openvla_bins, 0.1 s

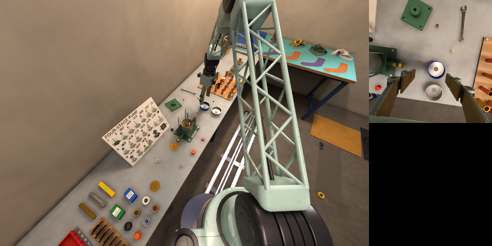R 175 -213 1148, 0 60 80, 55 -67 50, 106. Base. Head -2 55. Camera 1761, 0 -58 -82

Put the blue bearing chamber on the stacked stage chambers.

131 131 139 128 128 128 153 128 128 128 128 128
